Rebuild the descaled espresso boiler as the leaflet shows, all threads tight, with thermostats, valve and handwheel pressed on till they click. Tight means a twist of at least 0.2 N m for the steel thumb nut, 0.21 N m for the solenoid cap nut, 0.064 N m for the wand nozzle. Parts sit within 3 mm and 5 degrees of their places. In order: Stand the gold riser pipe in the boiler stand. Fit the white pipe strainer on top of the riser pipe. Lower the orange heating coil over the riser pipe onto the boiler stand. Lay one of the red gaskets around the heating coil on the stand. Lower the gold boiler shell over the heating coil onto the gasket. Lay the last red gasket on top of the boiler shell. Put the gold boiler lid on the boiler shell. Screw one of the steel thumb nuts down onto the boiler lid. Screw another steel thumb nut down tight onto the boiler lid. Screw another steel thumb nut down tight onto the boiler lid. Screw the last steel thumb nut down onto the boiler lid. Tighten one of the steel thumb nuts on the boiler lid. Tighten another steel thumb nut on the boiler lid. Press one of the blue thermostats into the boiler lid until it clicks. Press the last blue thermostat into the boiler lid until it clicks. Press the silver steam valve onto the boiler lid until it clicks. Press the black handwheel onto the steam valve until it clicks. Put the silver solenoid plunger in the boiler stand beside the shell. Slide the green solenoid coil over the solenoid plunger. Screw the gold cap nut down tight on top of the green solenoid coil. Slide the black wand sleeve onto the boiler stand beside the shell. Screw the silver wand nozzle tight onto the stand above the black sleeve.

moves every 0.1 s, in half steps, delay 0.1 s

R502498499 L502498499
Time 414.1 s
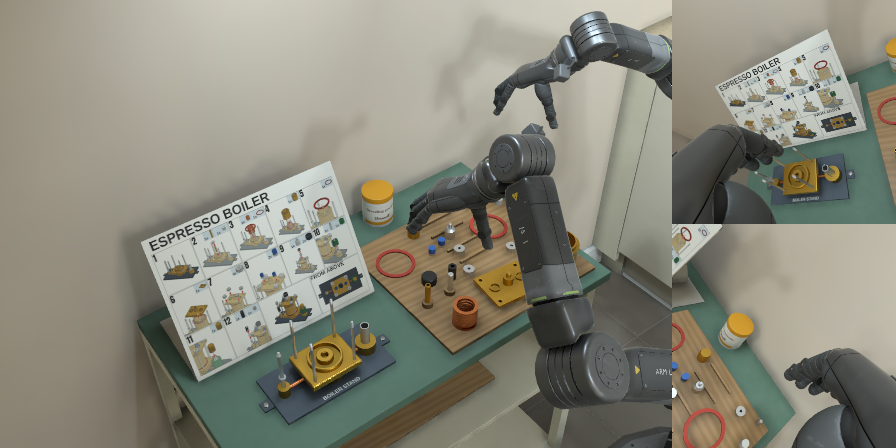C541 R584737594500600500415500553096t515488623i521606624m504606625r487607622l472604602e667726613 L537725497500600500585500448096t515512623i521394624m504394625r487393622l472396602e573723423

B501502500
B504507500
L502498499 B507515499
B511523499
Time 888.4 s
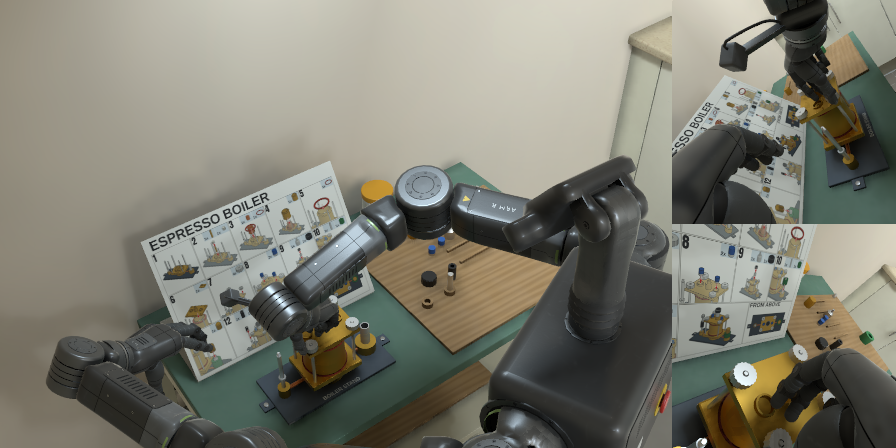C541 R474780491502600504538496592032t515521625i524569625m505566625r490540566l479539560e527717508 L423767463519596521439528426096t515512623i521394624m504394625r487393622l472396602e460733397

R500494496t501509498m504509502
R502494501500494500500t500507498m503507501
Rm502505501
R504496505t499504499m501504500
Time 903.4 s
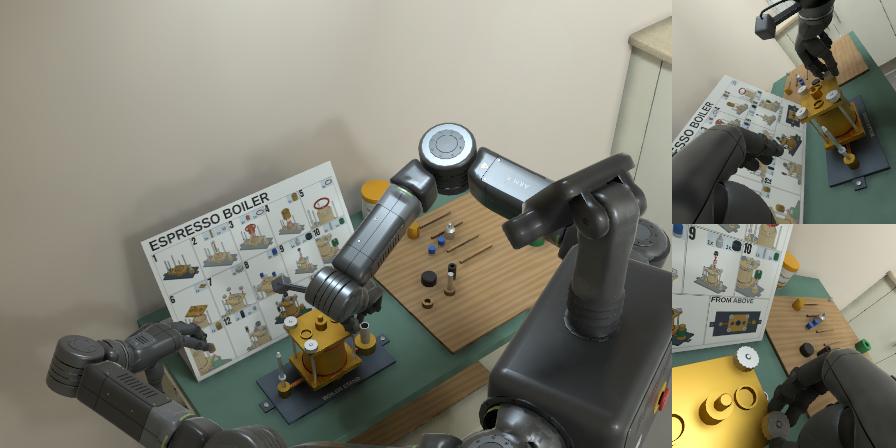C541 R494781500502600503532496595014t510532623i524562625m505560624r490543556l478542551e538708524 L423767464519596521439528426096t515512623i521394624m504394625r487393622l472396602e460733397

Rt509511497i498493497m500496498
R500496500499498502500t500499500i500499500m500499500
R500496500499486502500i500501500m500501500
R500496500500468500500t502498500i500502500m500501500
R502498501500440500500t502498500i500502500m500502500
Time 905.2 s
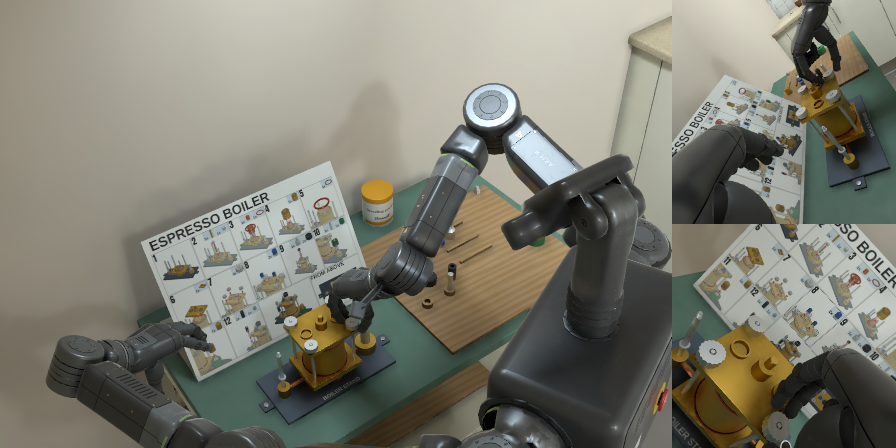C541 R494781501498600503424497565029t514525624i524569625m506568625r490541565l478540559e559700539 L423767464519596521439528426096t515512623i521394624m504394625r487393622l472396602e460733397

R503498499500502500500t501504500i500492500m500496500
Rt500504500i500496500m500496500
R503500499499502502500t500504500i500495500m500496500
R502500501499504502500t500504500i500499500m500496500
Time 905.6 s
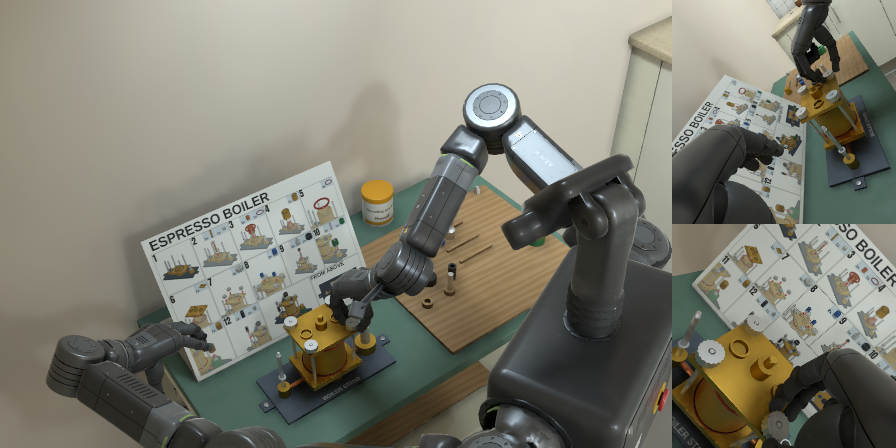C541 R494781501498600503425497566021t515528624i524564625m506565625r490540566l478540559e558700539 L423767464519596521439528426096t515512623i521394624m504394625r487393622l472396602e460733397

R502498501500508500500t500499500m500496500
R501498498500516500500t501508498i499495499m500497499r500500499e482496487
R501498498500540500500t503525491i498487495m500490495r500500497l501500498
R501498498500558500500t504534485i497483493m499486492
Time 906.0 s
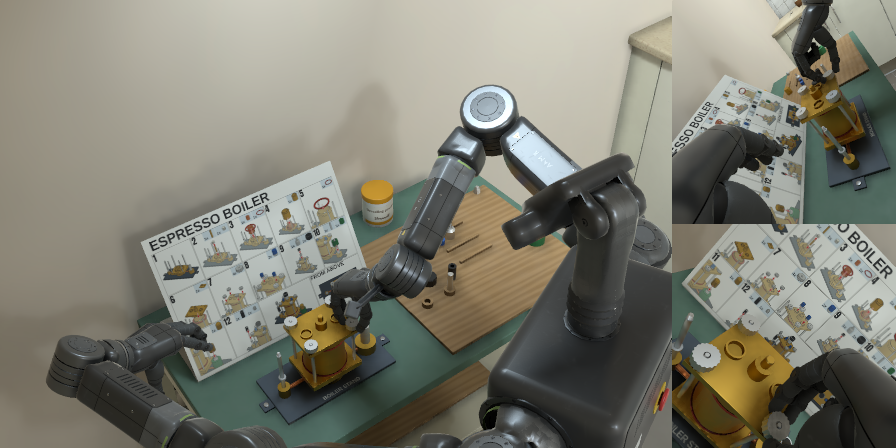C541 R494781501497600502431497572018t514529624i524563626m506562625r490540566l478540559e557700538 L423767464519596521439528426096t515512623i521394624m504394625r487393622l472396602e460733397

R501498498501544498500t505533486m499486493r500500497l501500497
Rt508535484i497483494m499483492r500500497
R503496502500504500500t509535484r500500497l500500498
Rt509536483i497482493m500482491r500500497l500500498
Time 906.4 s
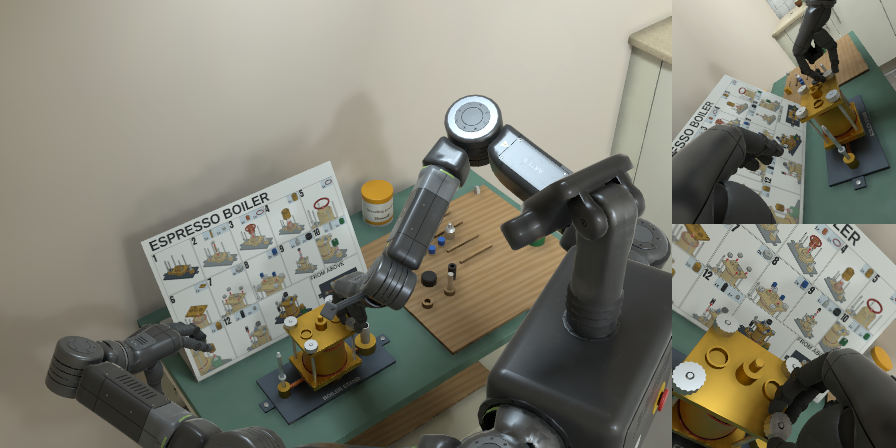C541 R493781500499600503451497587015t512532623i524561625m506562625r490540562l479540556e550702534 L422767464519596521439528426096t515512623i521394624m504394625r487393622l472396602e460733397

R503498502t509538481i497481492m499481490r500500497l500500498
R502498501500508500500t509537482m499482491l500501498
R502498501500524500500t509534484i497483493m500484492r500501497l500501498e481498485
R502498501500528500500t509532486m502488495l500501498
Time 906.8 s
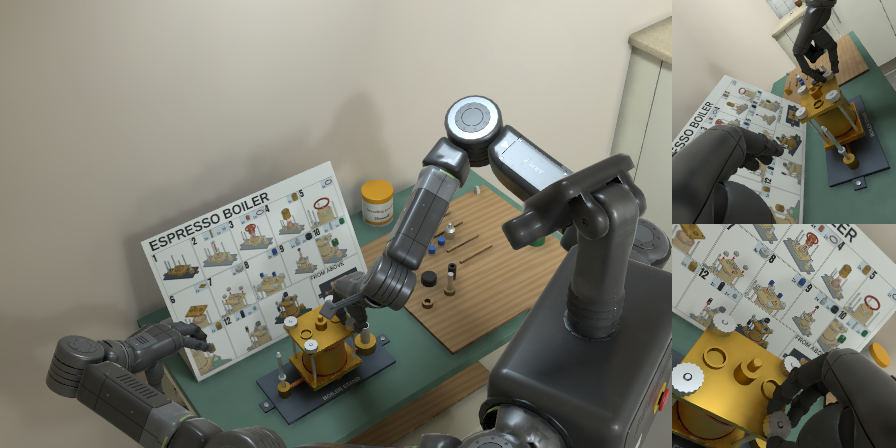C541 R494781500499600503455497589014t512532623i525560625m505560624r490540559l479540553e550702534 L423767464519596521439528426096t515512623i521394624m504394625r487393622l472396602e460733397

Rt509530487i496485494l500501498
Rt510528489i496486495m499488495r500501499
Rt510526489i496487495l500501499
Rt510525491i496488496m499489495r499502499
R502498501500504500500t511523492m500490496
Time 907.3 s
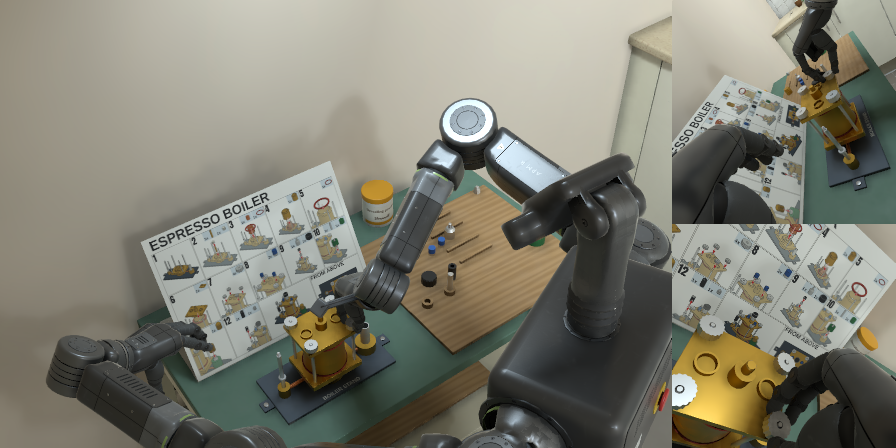C541 R494781500499600503464497593014t512532623i526560625m506561625r490541556l478542551e548702532 L423767464519596521439528426096t515512623i521394624m504394625r487393622l472396602e460733397

R502498501500518500500
R502498501500530500500
R503498499500524500500t511523492i496489496
hold
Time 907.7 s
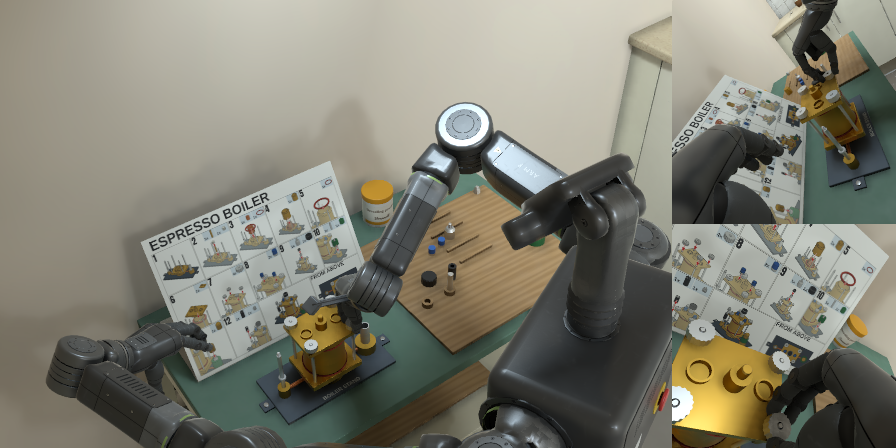C541 R493781500499600503476497597015t512532624i525560625m506562625r490543556l478542551e546703531 L422767464519596521439528426096t515512623i521394624m504394625r487393622l472396602e460733397

Rt511522492
Rt512522492m499489495
Rt512523492
R504498500500510500500t512524491m499488495
R504498500500524500500i497488495m500488494
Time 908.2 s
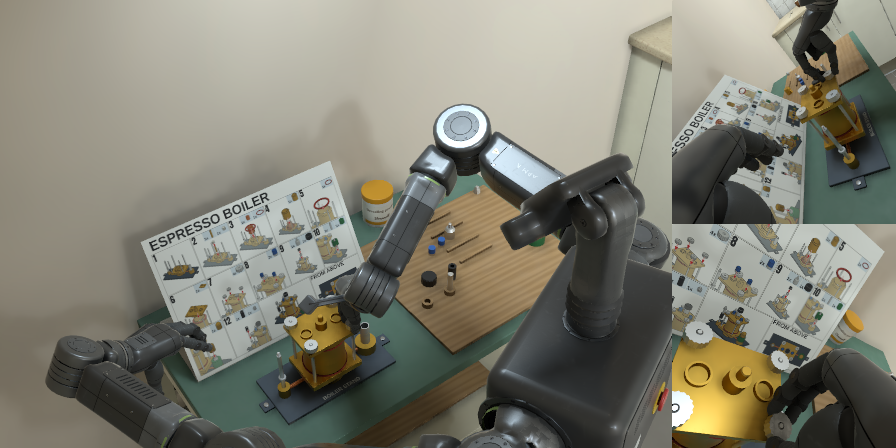C541 R493781500499600503478497597015t513532624i524560625m505562625r490543556l478542551e545703530 L422767464519596521439528426096t515512623i521394624m504394625r487393622l472396602e460733397

R504498500500526500500t512525490
R506498501500516500500m500487494
Rt513527489i497487495m500486493
Rt513528488m500485493
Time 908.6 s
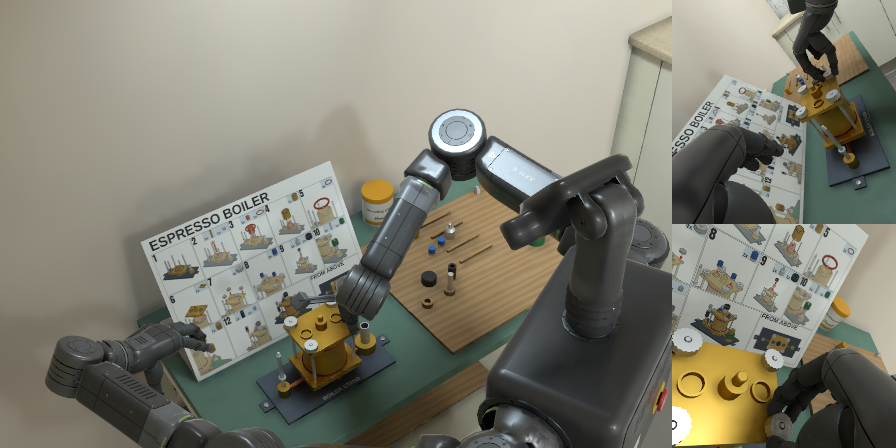C541 R493781500499600503490497599015t512532624i524560625m506563625r490543556l478542551e543704528 L422767464519596521439528426096t515512623i521394624m504394625r487393622l472396602e460733397

Rt514528488i496486495
Rt511522492i497490496m499488495
Rt504507499i499496499m499496499
R505498503500498500500t500499500i500501500m500501500
R505498503500486500500t500499500
R506500501500468500500t501498500i500502500m500502500
R505500503500436500500t501498500i500502500m500502500e537480528
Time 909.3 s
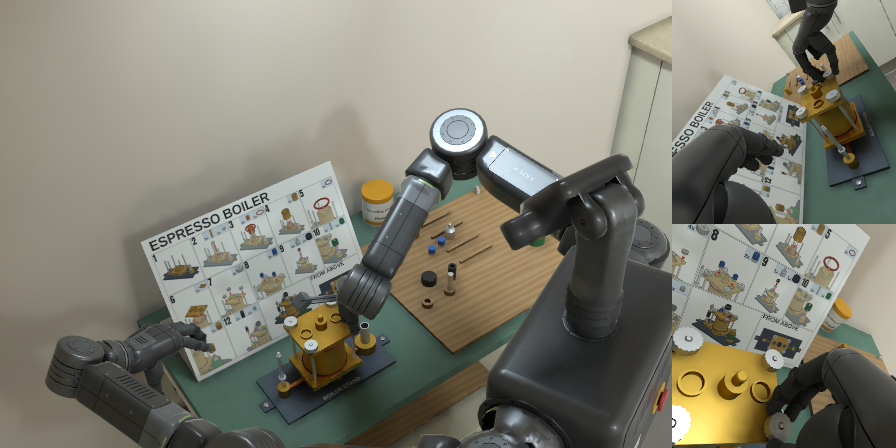C541 R493781500499600503487497599018t512530624i525561625m506564625r490543556l478542551e544704529 L422767464519596521439528426096t515512623i521394624m504394625r487393622l472396602e460733397

R505498503500406500500t501496500i499506500m500505500r500499501l500499501
R505496503500392500500t502496500i499506500m500503500r500497503l500500503e581474553
R506498501500396500500t502497500i499504500r500498506l500499504
R504498500501430503500t502499500l501498506
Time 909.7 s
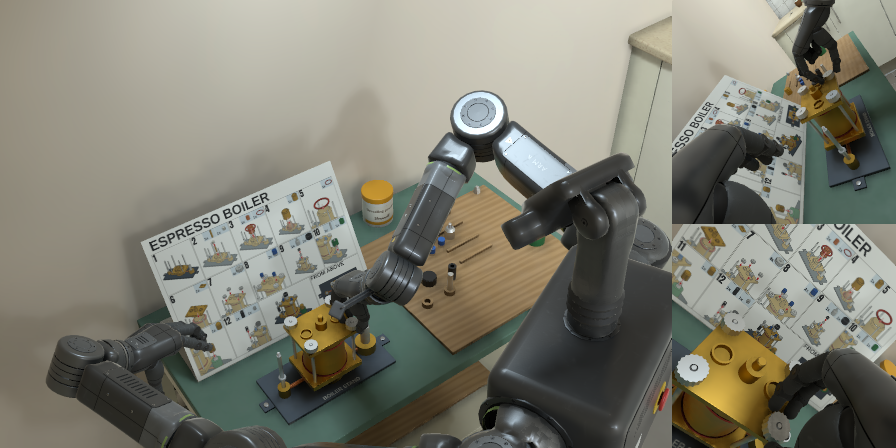C541 R494781501498600502435497576027t513526624i525567625m506568625r490541557l478542552e555700537 L423767464519596521439528426096t515512623i521394624m504394625r487393622l472396602e460733397

R501496498501470503500
Rr500500502l500500502
Rr500500502l500500502
Rr500500502
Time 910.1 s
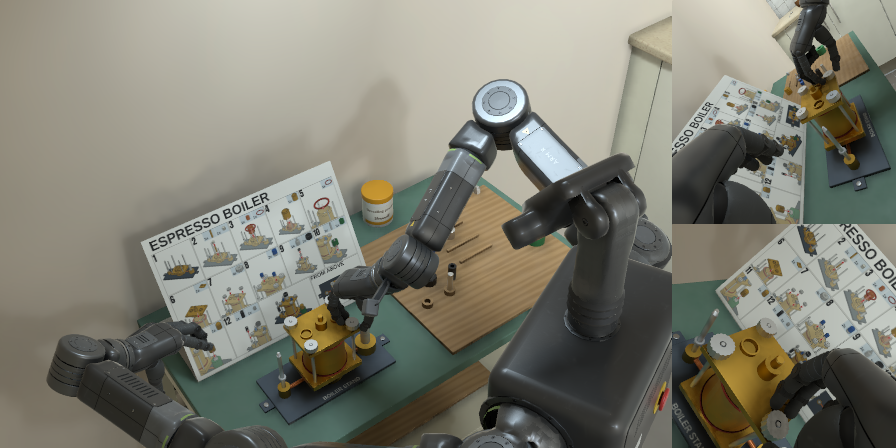C541 R494781501497600502415496552029t515525624i524568625m506568625r490540562l478540558e563699541 L423767464519596521439528426096t515512623i521394624m504394625r487393622l472396602e460733397

Rt500505500i499495500m500495500r500500503l501499502
Rt500509500
R503498499498502499500t500504500i500495500m500495500
R501498498498504499500t500499500i500495500m500495500
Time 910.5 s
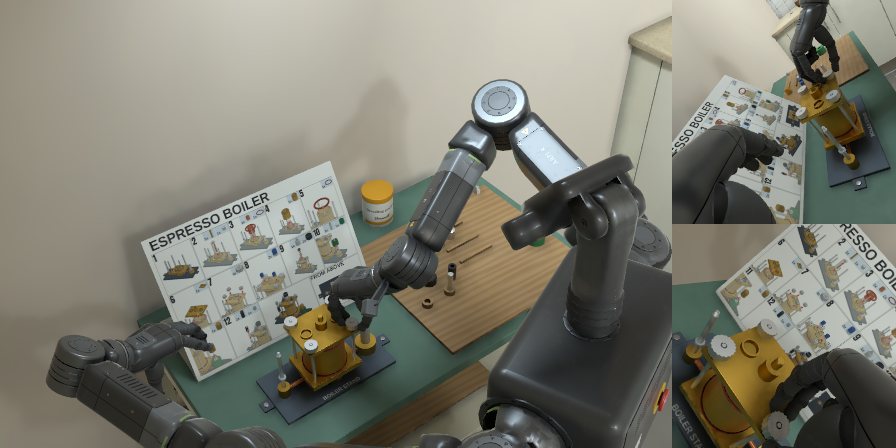C541 R494781501497600502415496552021t515529624i524564625m506565625r490540566l479539560e563699541 L423767464519596521439528426096t515512623i521394624m504394625r487393622l472396602e460733397

R501498498500506500500t501507498i499495499m500497499l500500499
R503498499502510501500t503527490i498487495m500489494r500501498l500500498
R504498498500526500500t506542479i497480491m499483490r500500497l501500497e476500486
R501498498500552500500t507544476i497478490m499481490
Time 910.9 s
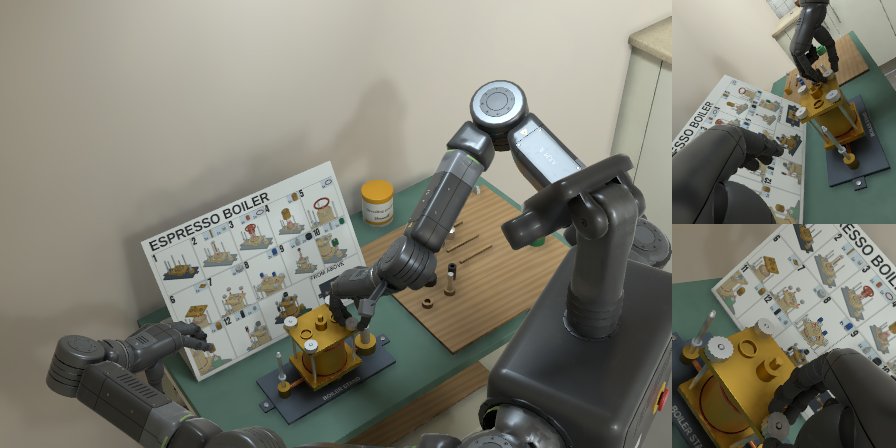C541 R494781501497600502417497556017t515530624i524562626m506561625r490540566l478539559e561699541 L422767464519596521439528426096t515512623i521394624m504394625r487393622l472396602e460733397

R501498498500554500500t507537482i496480492m499484492r500500497l501501497
R501496498500532500500t509534484i495483493r500500497
Rt511535483i495483493l500500498
Rt513535483m499482491r500500497l500500498
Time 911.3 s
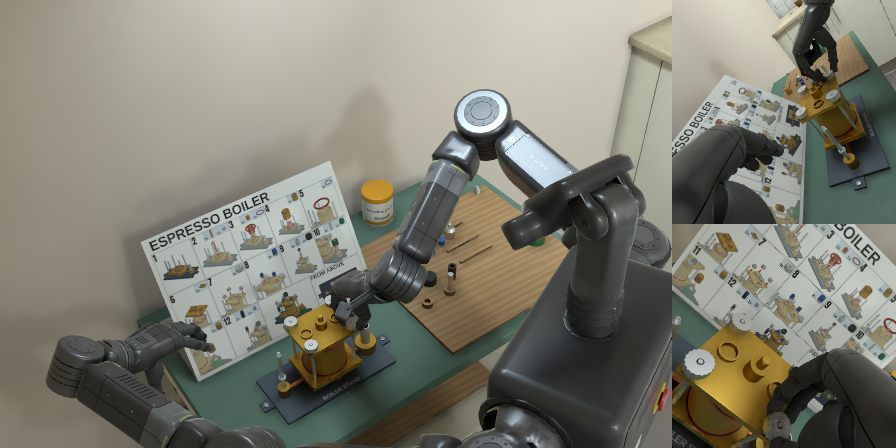C541 R493781500498600502438497578014t509533623i524561625m506562625r490540562l479540555e554701537 L422767464519596521439528426096t515512623i521394624m504394625r487393622l472396602e460733397

Rt513532485i497485494m500484492l500500498
Rt513530487m500485493r500501497l500501498
Rt512528488i496486494m500487494l500501498
Rt512527489r500501498
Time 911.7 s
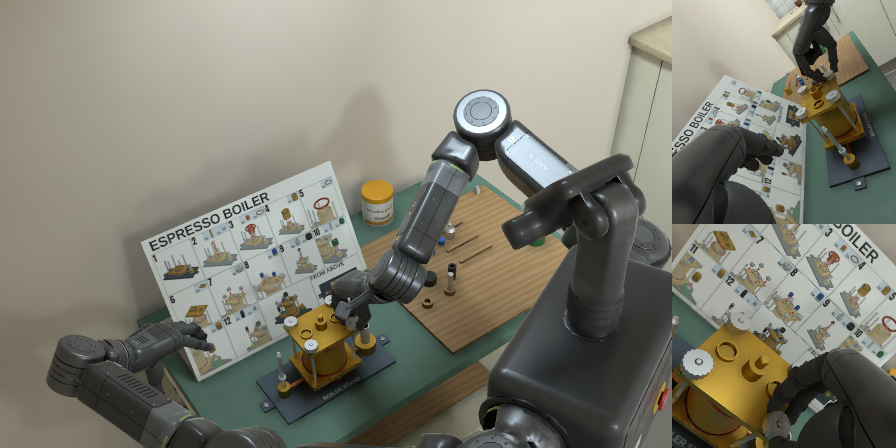C541 R494781501498600502438497578014t511533623i525561625m506561624r490541558l478540553e554701537 L423767464519596521439528426096t515512623i521394624m504394625r487393622l472396602e460733397

R500496500t512526490i496486495m500488495r500501498l500501499
Rt513526490l500501499
Rt513527489r500501499
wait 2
R500496500502518501500e485494489
R500496500502532501500t514527489r499501500
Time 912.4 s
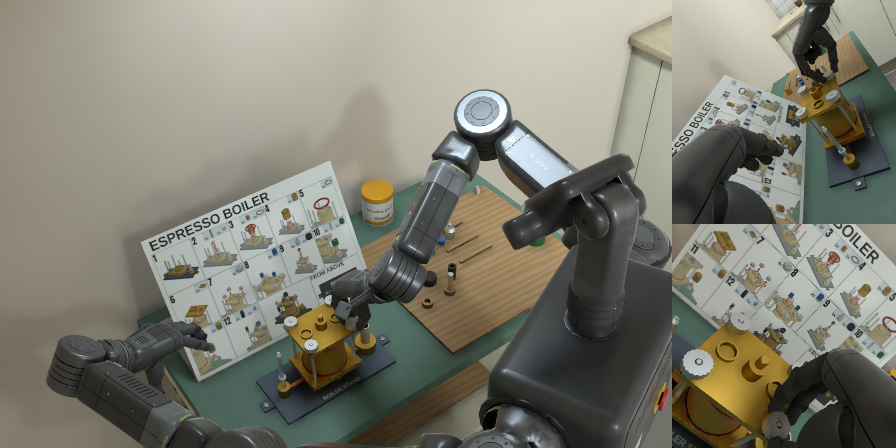C541 R494781501498600502438497578015t511532623i524562625m505561625r490542556l478542551e554701537 L423767464519596521439528426096t515512623i521394624m504394625r487393622l472396602e460733397

R499496497500526500500
hold
hold
R501496498500518500500t516526490m500491496
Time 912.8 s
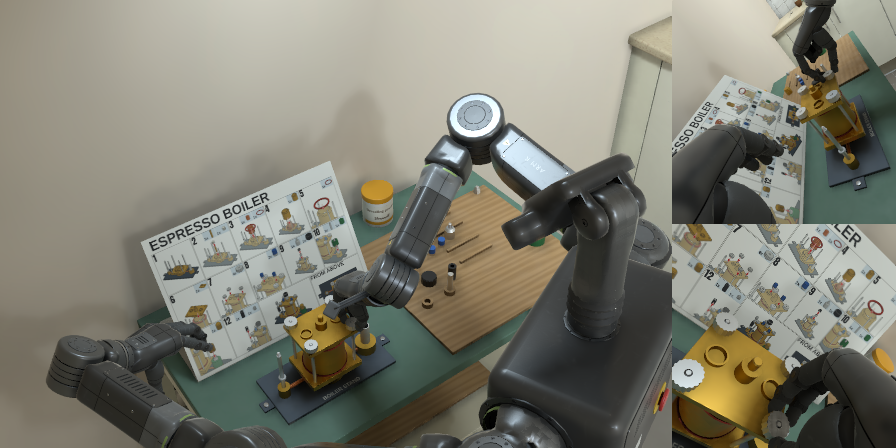C541 R494781501499600503449497586014t510532623i524562625m505560624r489543556l478542551e551701534 L423767464519596521439528426096t515512623i521394624m504394625r487393622l472396602e460733397

R499496497502532501500t517526490
R499496497502526501500
R498496499500512500500t517526490m500492496
R502498501t510524490
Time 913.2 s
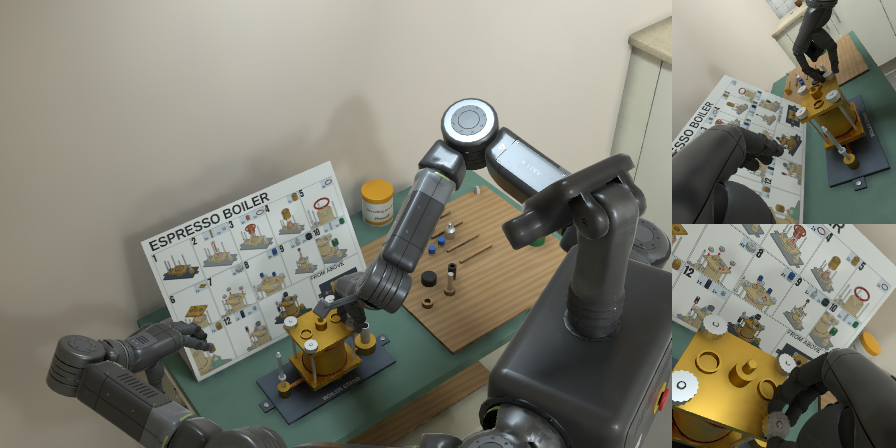C541 R494781500499600503461496592015t516532624i524562625m505561625r489543556l478542551e548702532 L423767464519596521439528426096t515512623i521394624m504394625r487393622l472396602e460733397

hold
hold
R502498501500518500500t507527489i497484494m501488495
R502498501500532500500
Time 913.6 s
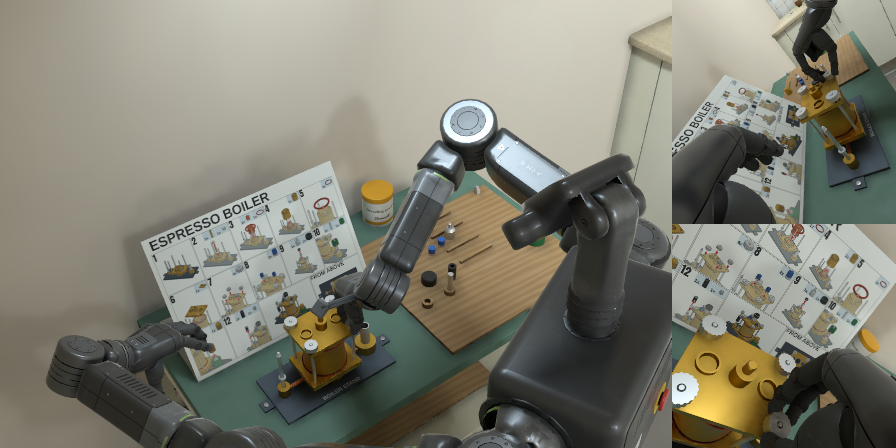C541 R494781500499600503463497593015t519532624i524562625m505561625r489543556l478542551e548702532 L423767464519596521439528426096t515512623i521394624m504394625r487393622l472396602e460733397

R502498501500526500500
hold
hold
R502498501502496501500t507520493i497489496m499491496
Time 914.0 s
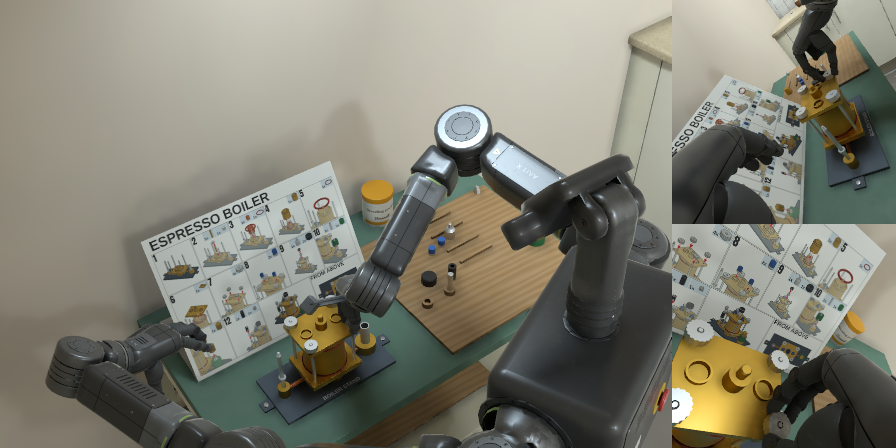C541 R493781500500600503476497597015t516532624i525561625m506562625r489543556l478542551e546704531 L422767464519596521439528426096t515512623i521394624m504394625r487393622l472396602e460733397

R502498501502492501500t502507498i499496499m500497499
R502498501500494500500t500499500i500501500m500501500
Rt500499500i500502500e502494501
Rt501499500i500502500m500502500
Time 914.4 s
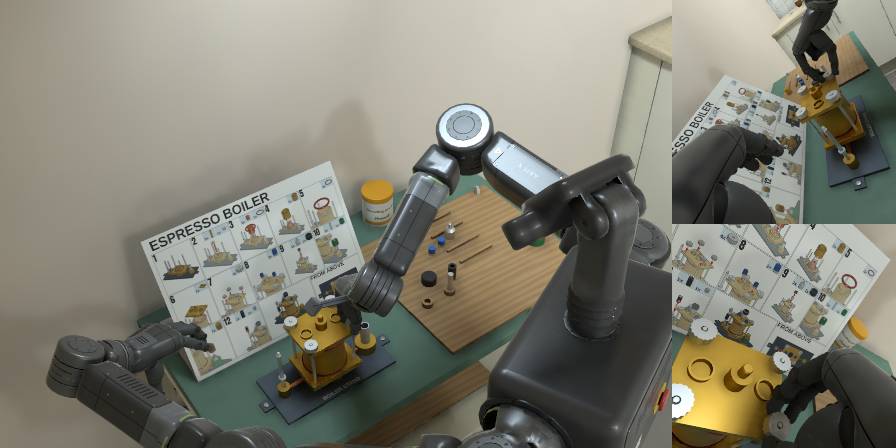C541 R493781500500600503472497596018t516530624i526562625m506563625r489543556l478542551e546704531 L423767464519596521439528426096t515512623i521394624m504394625r487393622l472396602e460733397

R503498499t501499500i500502500m500503500
Rt501495500i500506500m500506500r500499501l500499501
Rt500494500i499506500r500499504l500500503
Rt499496500l501498505
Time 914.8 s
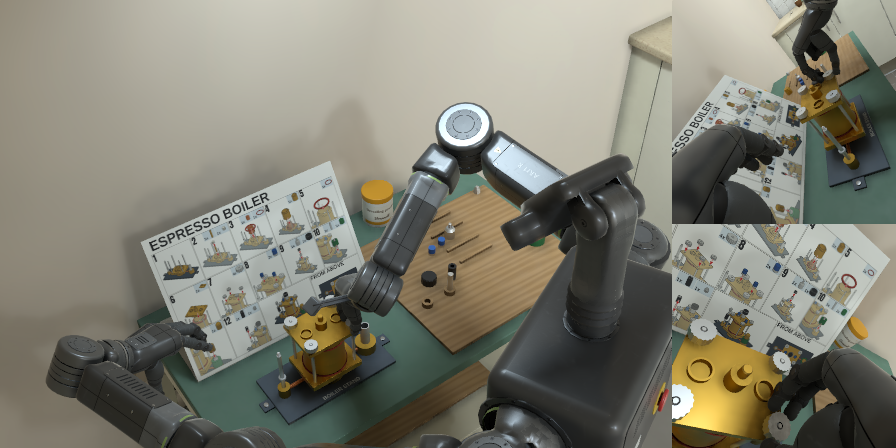C541 R493781500500600503472497596026t516526624i526566625m506568625r490542557l478541551e546703531 L422767464519596521439528426096t515512623i521394624m504394625r487393622l472396602e460733397

Rt499499500i499502500r500499507l501499503
Ri499502500l501498505
R503500502r500499505
Rr500500502
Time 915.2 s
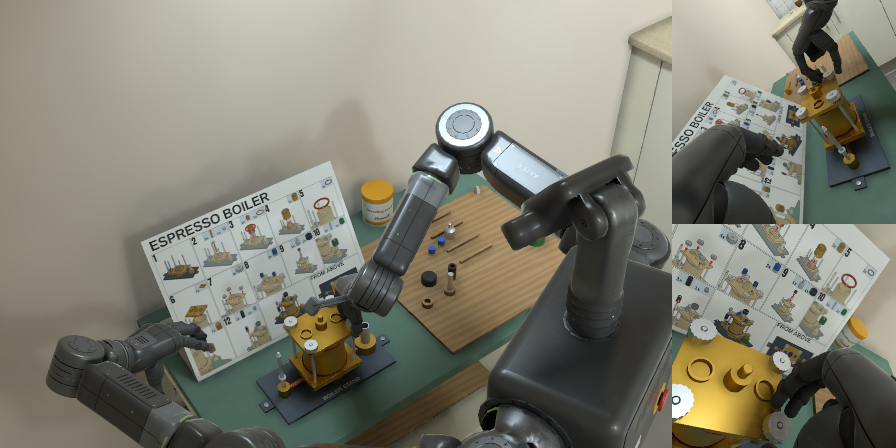C541 R493781500500600503472497596031t516524624i524569625m506569625r490541564l478539557e546703531 L422767464519596521439528426096t515512623i521394624m504394625r487393622l472396602e460733397

Rr500500501l500500502
R503498499
hold
Ri500499500
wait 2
R503482499t499503500i500499500m500497500
R503464502499498502500t500505499m500498499l501500499
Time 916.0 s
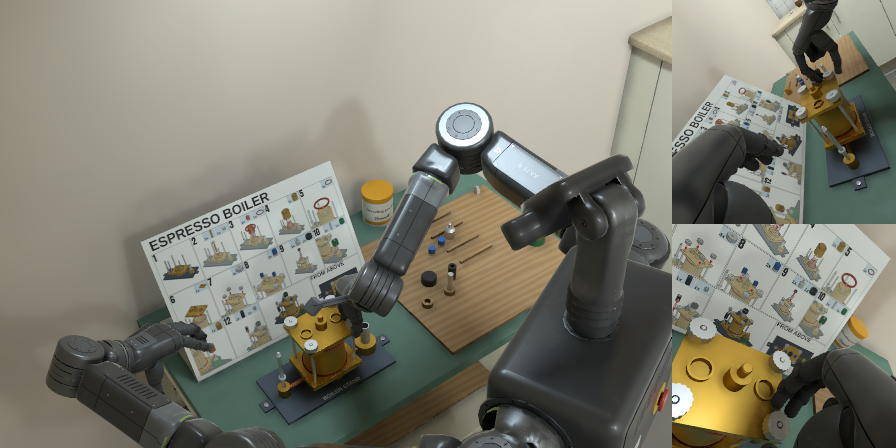C541 R494781500500600503472497596030t516524624i524569625m506569625r490541566l478539560e546703531 L422767464519596521439528426096t515512623i521394624m504394625r487393622l472396602e460733397

R508450514t501515497i499494499m500493498r500500498l501500498
R518454529500496500500t500502500i500499500m500499500r500500501l501500500
R533482555500490500500t500509498i500496499m500495499r500500499l500500499e559482538
R545518579498486499500t499493502i501502501m500503502r500500501l500500501e579498552
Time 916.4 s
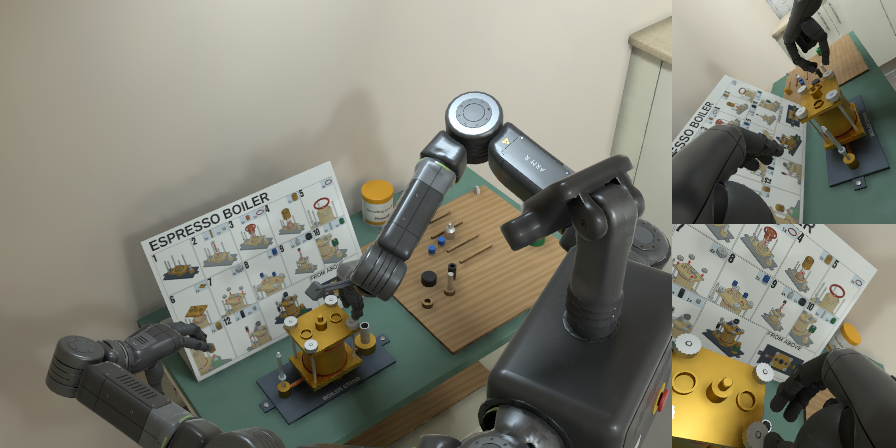C541 R495773503499600503471497596016t516534623i523565625m506564624r490540565l479539559e551698534 L422767464519596521439528426096t515512623i521394624m504394625r487393622l472396602e460733397

R553538590498484499500m500502501
R553540590500484500500i500502501
R554540591500484500500t500497500
R553540590498484499500
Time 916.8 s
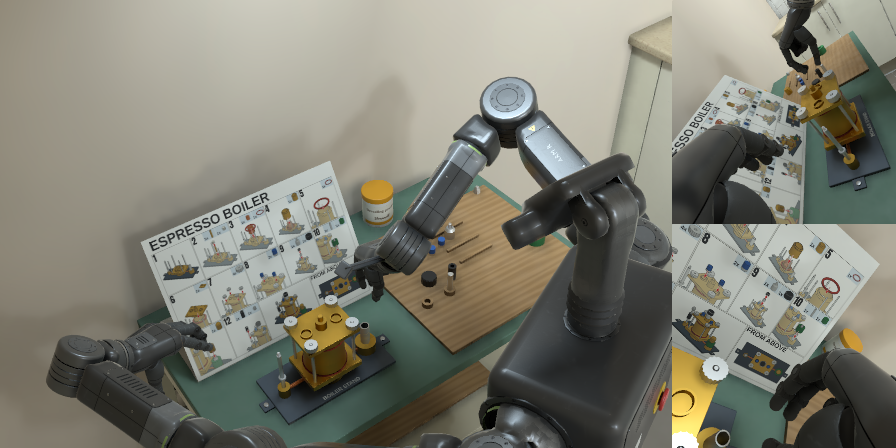C541 R504779520499600502461498592024t515528625i524567625m506566625r490540566l479539559e569700545 L423767464519596521439528426096t515512623i521394624m504394625r487393622l472396602e460733397

R551540589498484499500e607538531
R549538588500484500500e611542524
R551538589500484500500e608548516 Le502496501
R552536591500484500500
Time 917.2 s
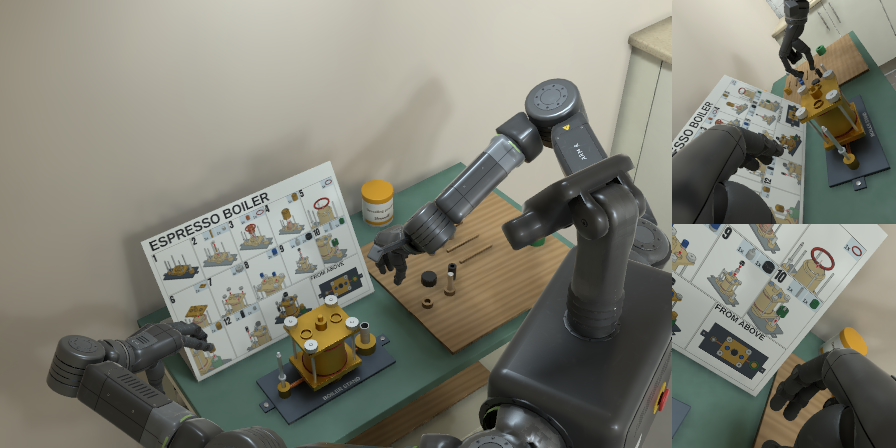C541 R515788538500600501450499587025t515527624i524567626m506566625r490540566l479539560e591708552 L423768464519596521439528426096t515512623i521394624m504394625r487393622l472396602e460733397

R553542590500484500500
R549536588499486502500e585532493
R549538588500486500500
R549538588500484500500
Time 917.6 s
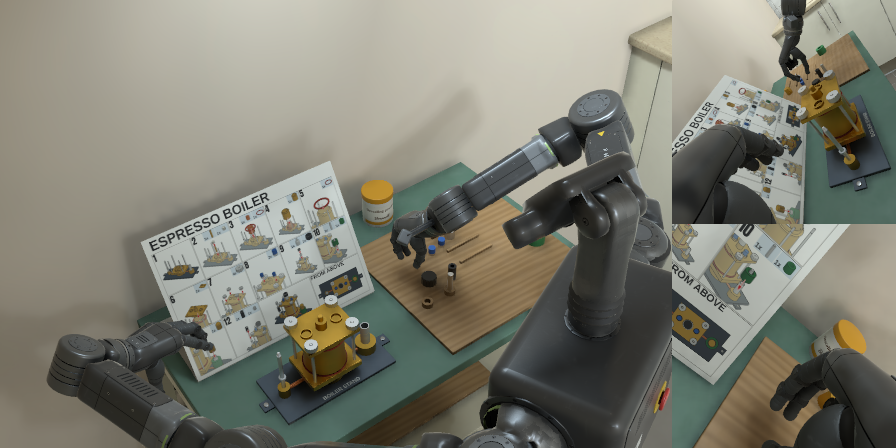C541 R525796557500600500441500580025t515527624i524567626m506566625r490540566l479539560e611715552 L423767464519596521439528426096t515512623i521394624m504394625r487393622l472396602e460733397

R546536581500484500500
R543532575500486500500
R531522555502490501500
R523514536502494501500
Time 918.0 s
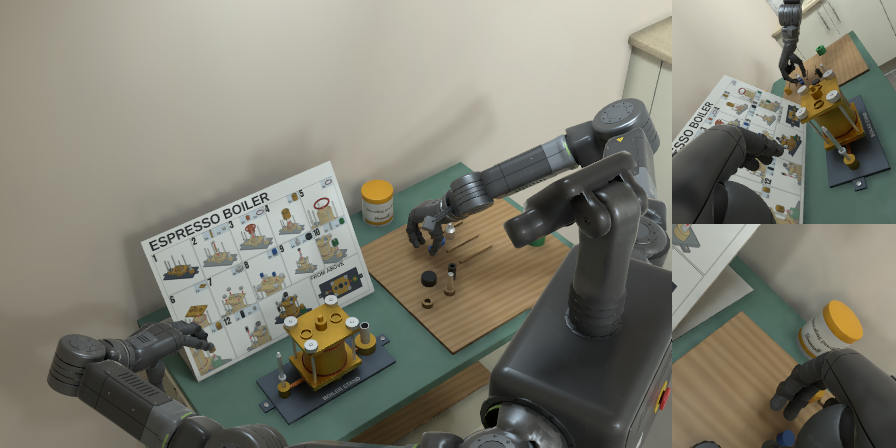C541 R534804575500600500432501574025t515527624i524567626m506566625r490540566l479539560e620718550 L423767464519596521439528426096t515512623i521394624m504394625r487393622l472396602e460733397

R512504516
hold
R499496497500500500500
hold
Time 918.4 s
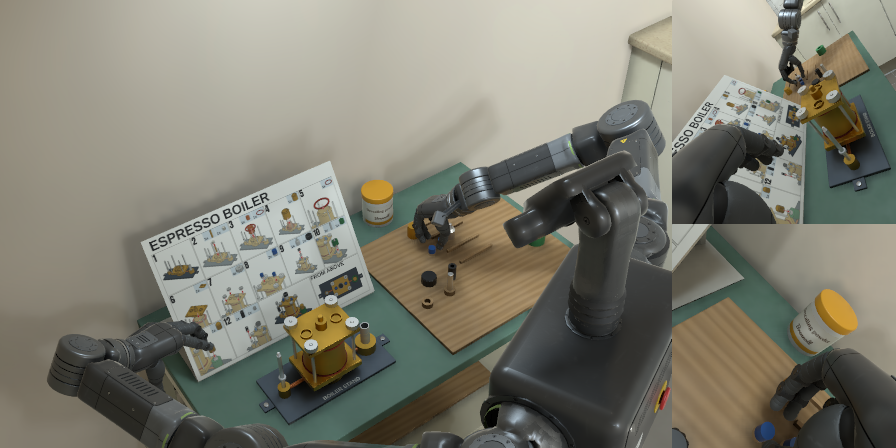C541 R538806580500600500430500572025t515527624i524567626m506566625r490540566l479539560e622718549 L423767464519596521439528426096t515512623i521394624m504394625r487393622l472396602e460733397

hold
R500508496
R501518494
R502524497
R501520498
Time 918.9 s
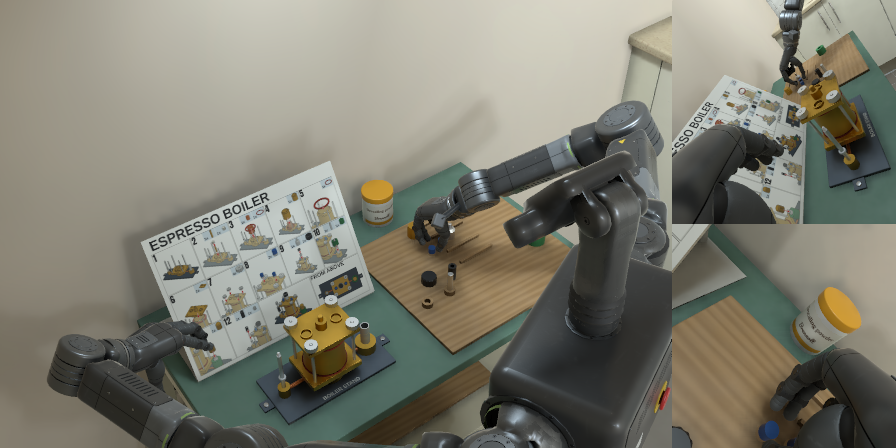C541 R538808580500600500430500572025t515527624i524567626m506566625r490540566l479539560e621719550 L423767464519596521439528426096t515512623i521394624m504394625r487393622l472396602e460732397

R499512497
hold
hold
hold
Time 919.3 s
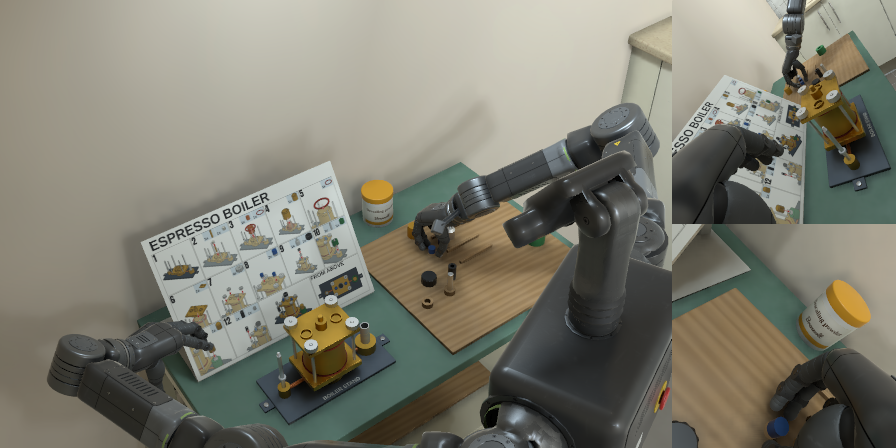C541 R537812580500600500430500572025t515527624i524567626m506566625r490540566l479539560e620720550 L423767464519596521439528426096t515512623i521394624m504394625r487393622l472396602e460733397

hold
R501496498
R499494497
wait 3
Rt500505500i500494500m500495500
hold
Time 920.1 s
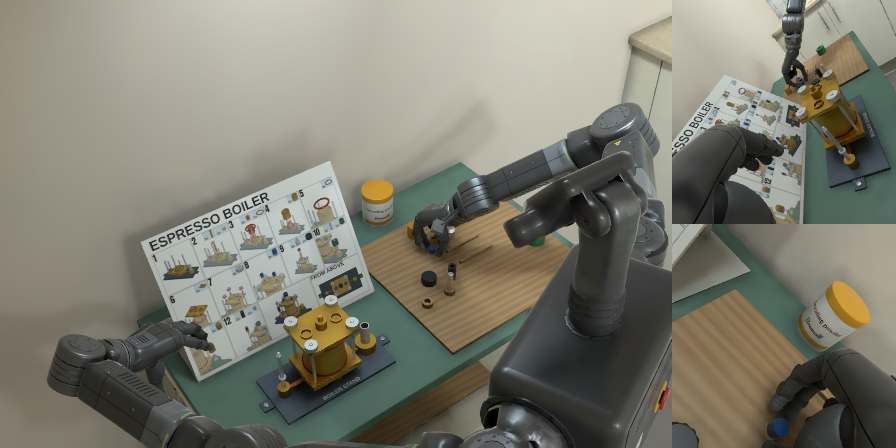C541 R537811580500600500430500572025t515527624i524567626m506566625r490540566l479539560e620720550 L423767464519596521439528426096t515512623i521394624m504394625r487393622l472396602e460733397

Rt500505500i500494500m500495500
Rt500504500i500494500m500495500
Rt500504500i500494500m500495500
Rt500504500i500494500m500495500
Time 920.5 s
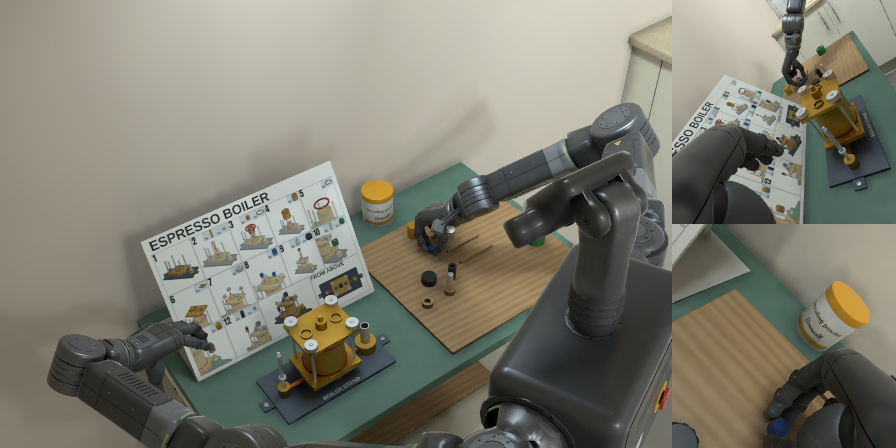C541 R537811580500600500430500572012t515533624i524558626m506560626r490540566l479539560e620720550 L423767464519596521439528426096t515512623i521394624m504394625r487393622l472396602e460733397

Rt500499500i500494500m500500499
Rt500503499i500498499m500498499
Rt501508497i499498498m500496498r500500498l500500498
Rt501507498i499500499m500497499r500500497
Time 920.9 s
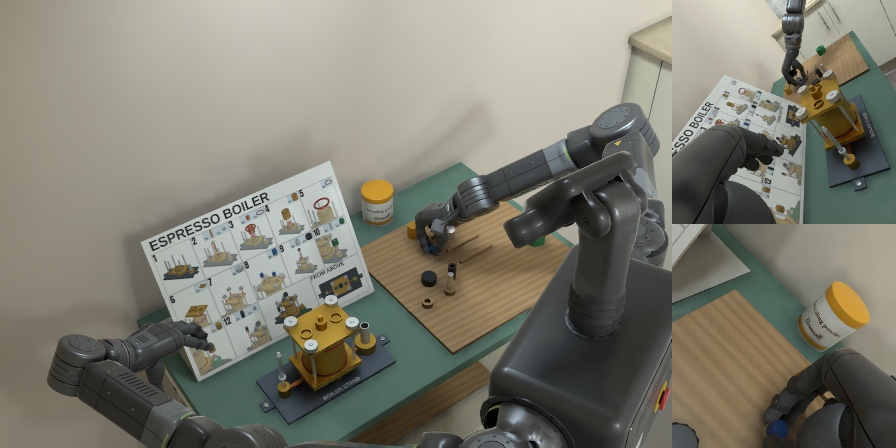C541 R537811580500600500430500572010t515532625i524554626m506559626r490540566l479539560e620720550 L423767464519596521439528426096t515512623i521394624m504394625r487393622l472396602e460733397

R502490497m500497499l501500497
R502478497i500498499r500500497l501501498
R499468497t500505499i500497499m500496499r500501498l501501498
R499466497
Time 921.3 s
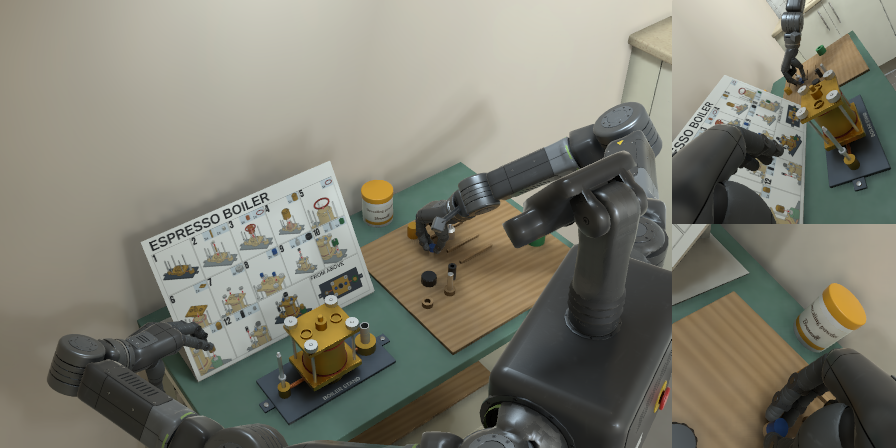C541 R537809579500600500430500572009t515534624i524555625m506559626r490540562l479540556e621720550 L423767464519596521439528426096t515512623i521394624m504394625r487393622l472396602e460733397

R499474497
hold
hold
hold
